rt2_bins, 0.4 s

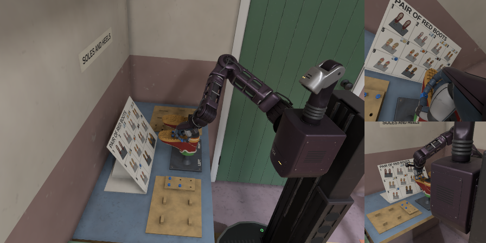R 473 -193 967, 0 1 -100, 81 -59 0, 3, tips 15 28 90, 15 48 91, 6 37 53, -8 35 47, -18 34 43. Base. Camera 585 691 1676, -10 -82 -56, -100 8 6

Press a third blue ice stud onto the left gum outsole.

0 167 78 131 128 127 69 255 128 128 128 128 128 128 128 128 128 128 128 128 128 128 128 128 128 128
